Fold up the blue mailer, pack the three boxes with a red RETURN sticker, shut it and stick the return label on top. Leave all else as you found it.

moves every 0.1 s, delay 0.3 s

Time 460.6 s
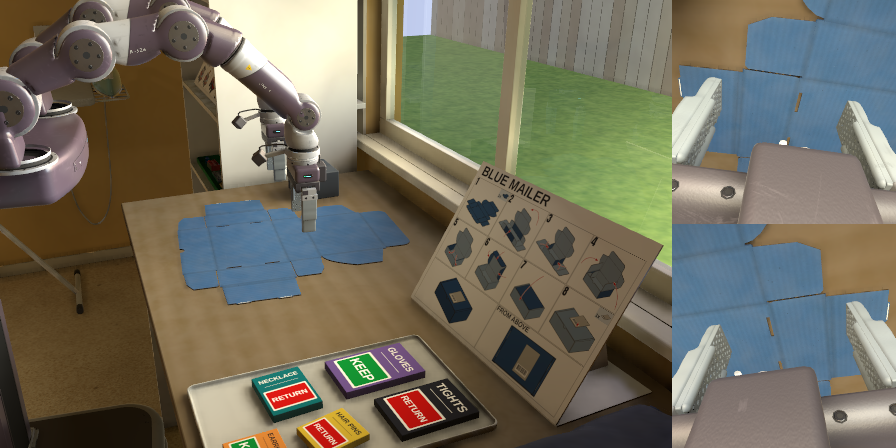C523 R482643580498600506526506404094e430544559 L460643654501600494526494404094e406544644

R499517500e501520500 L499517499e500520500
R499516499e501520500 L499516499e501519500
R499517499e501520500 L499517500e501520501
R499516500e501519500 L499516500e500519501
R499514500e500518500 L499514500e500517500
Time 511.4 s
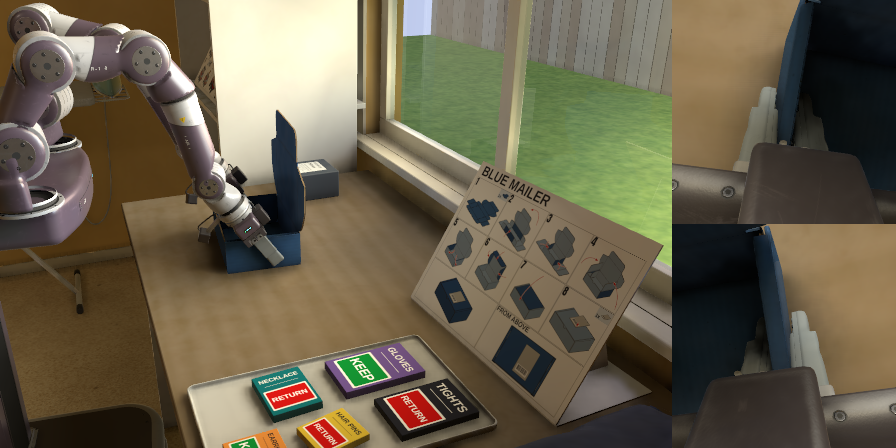C523 R467664581554583515528499404014e411553560 L448662638555582516529499404014e378557627

L501500500500499500508
L501502500
L501505500e505503500
L500507500501500500508e507504500
L500510500e507507500
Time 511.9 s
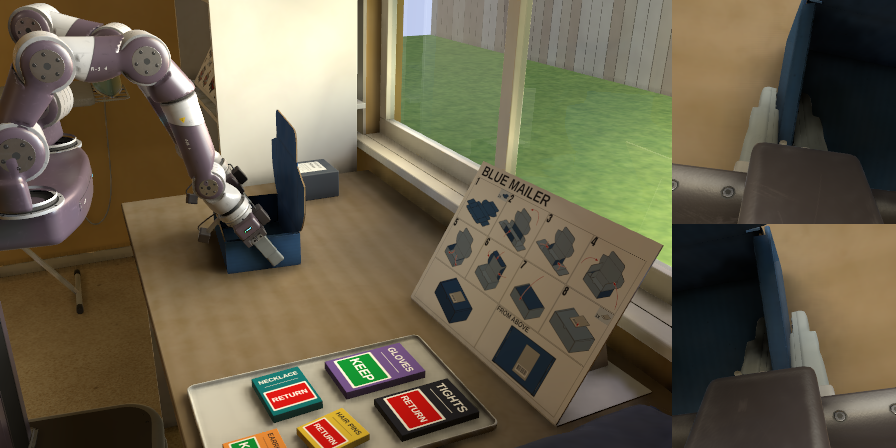C523 R467664581554583515528499404014e411553560 L448662638555582516529499404015e378557627

L500513500e508508499
L500515500e508510499
L500517500e507513499
L501519500e506515499
L501518500
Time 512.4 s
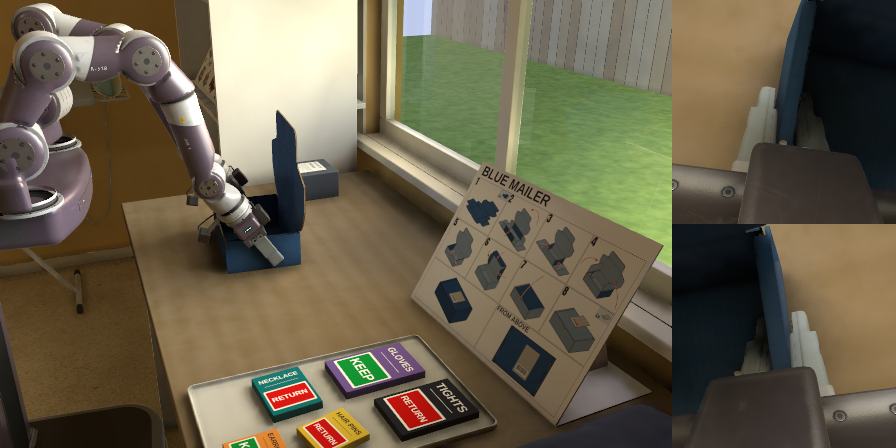C523 R467664581554583515528499404014e412553560 L448663638555582516529499404016e381557627

L501517500501500497508
hold
hold
hold
hold
L502509500502500497504
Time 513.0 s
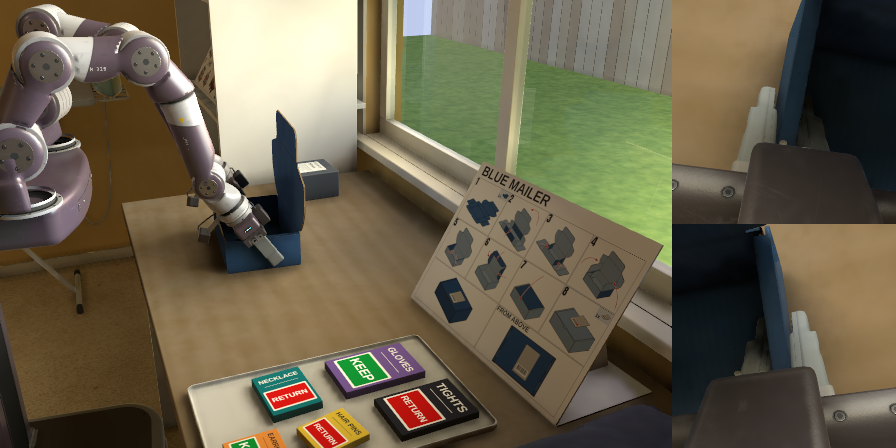C523 R467664581554583515527499404014e412553560 L448665638553583516530499405016e383557627

L502503500502500497510
L502496500501500496508
L502491500501500496475
L501492500
L502496499501500498500
R499506498
hold
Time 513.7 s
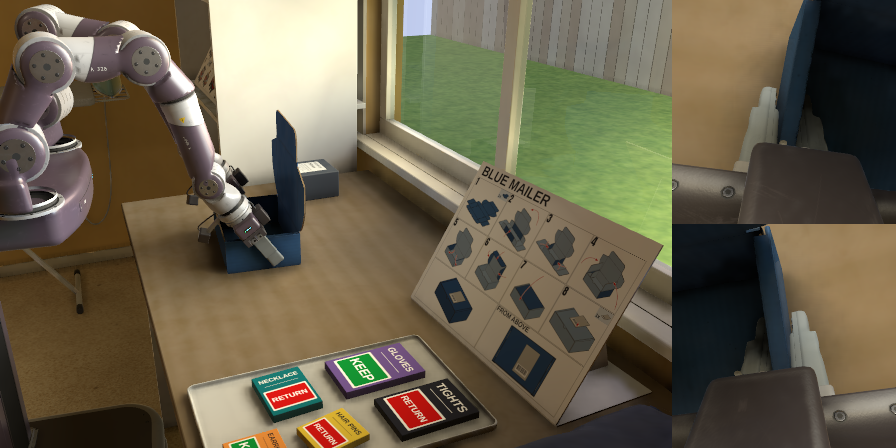C523 R467664581554583515528499404014e411553560 L447663638554583516529500404013e382555627

hold
L501500500500499498508
L501503500
L501506500
L500508500
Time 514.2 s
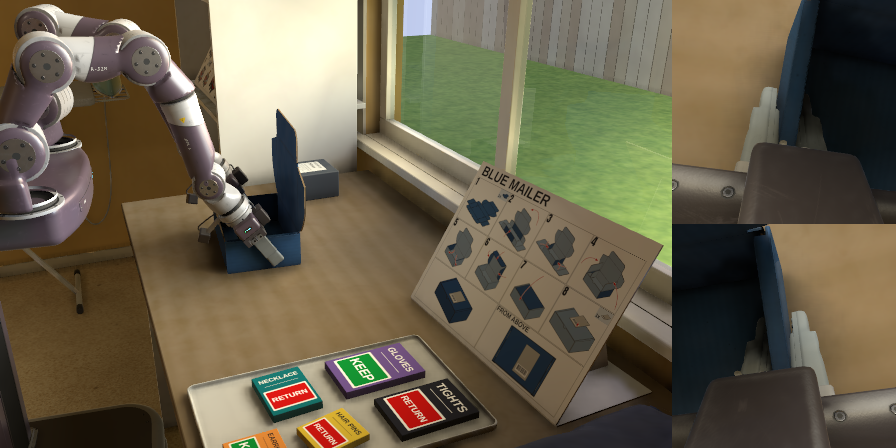C523 R467664581554583515528499404014e411553560 L448662638554582517529500404013e382555627

L500510499
L500514499
L499517499500499500508
L500519500
L500517500
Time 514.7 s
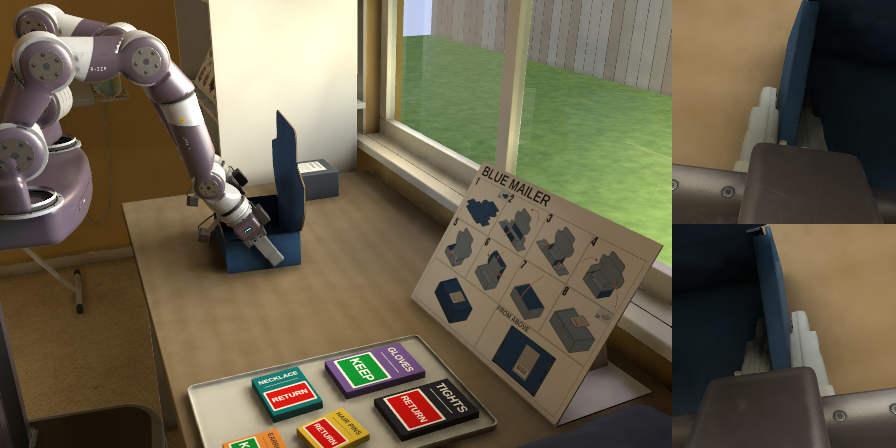C523 R467664581554583515528499404014e412553560 L448663638555582516529500404014e381557627

hold
hold
hold
R502501500500500500500 L502501500500500500500
hold
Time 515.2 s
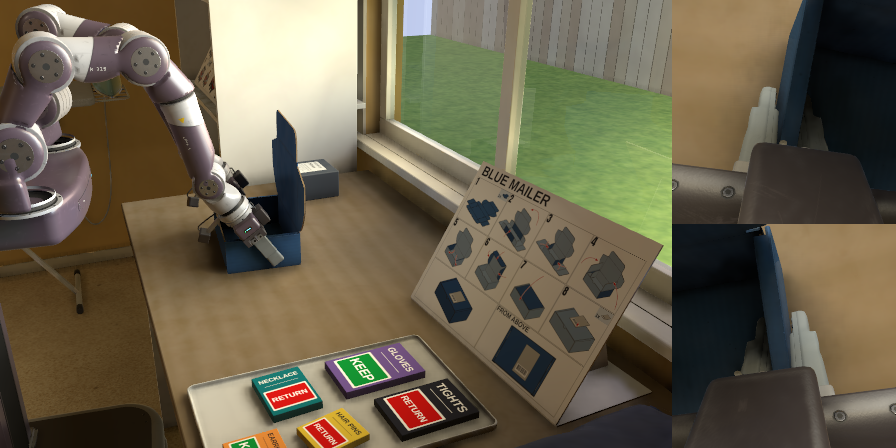C523 R467664581554583515528499404014e412553560 L448665638554583516529499404014e383557627

L503501500
hold
hold
R499499500500500500500 L499499500500500500500
hold
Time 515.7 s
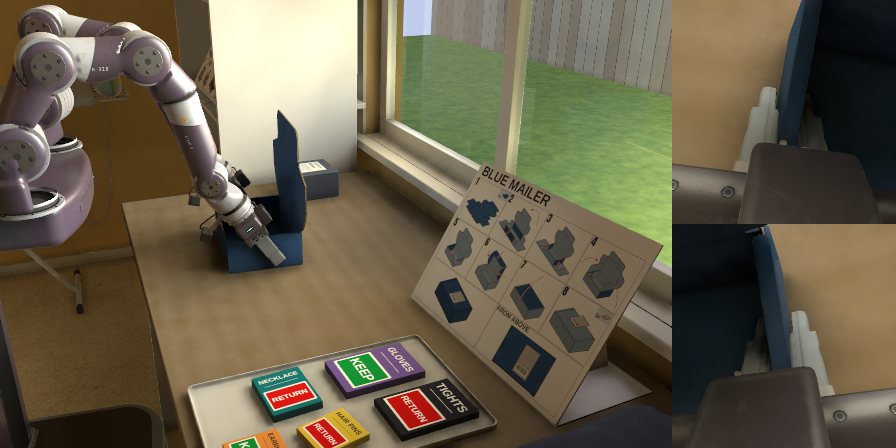C523 R468664581554583515527499404014e412553560 L448664638553583515529499404014e383557627

hold
hold
R499500499500500500531 L499500499500500500531
hold
hold
hold
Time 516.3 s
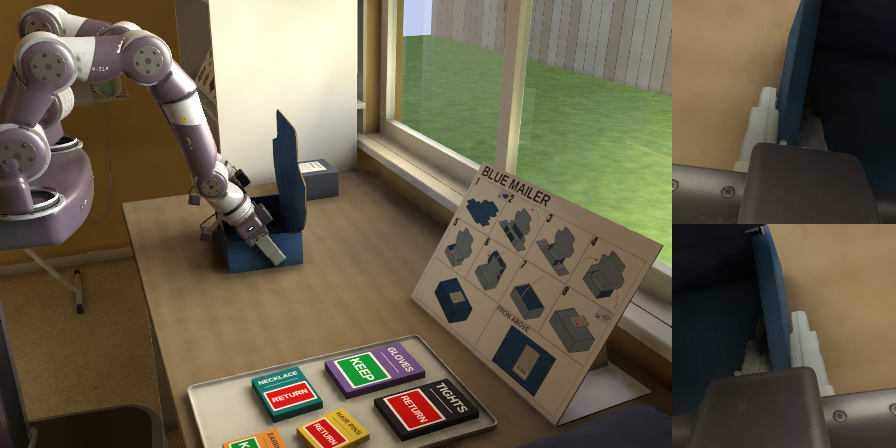C523 R468664581554583515527500404014e411552560 L448664638553584515529499404014e383556628

R499500500500500499500
R500500500500499497500 L499500500
hold
hold
hold
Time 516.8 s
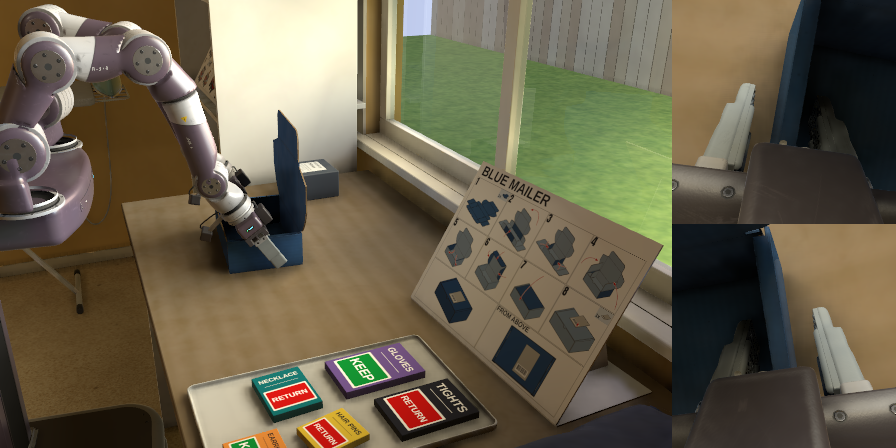C523 R468664581554583515527499404045e411552560 L448664638552584515529499404045e383556628

hold
R497498499500499500500 L498497500501499498500
R490485497501498501500 L492487499501500497500
R484470495501498502500 L486474497499501499500
R483460495501498503500 L484461497497502501500
R485459494502498505500 L484457500496502503500
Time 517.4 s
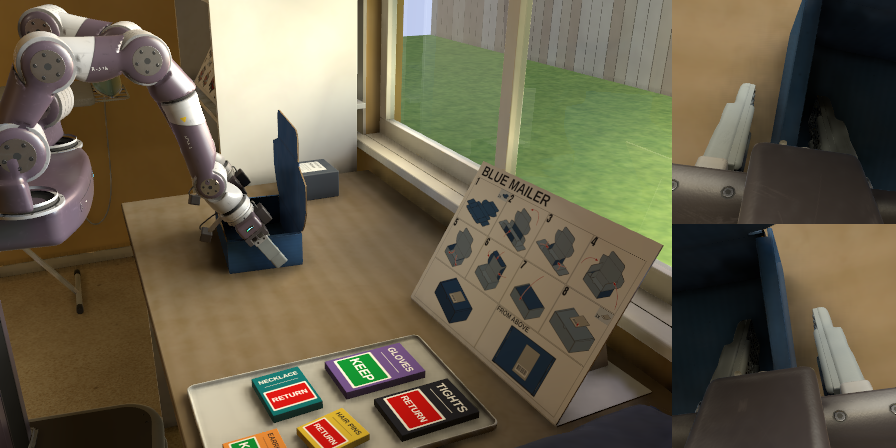C523 R467663581554583516529499404045e410550559 L448664638553583516529499404045e381555627

R486467486501498512500 L481465507493502509500
R486477475500498519500 L476475514490502516500
R487484466500498524500e496489474 L472484519488503520500
R486490460503498527503e480515464 L472490522487504522500e512478526
R479487459507498526500e478517472 L471493517491508519500e511486521
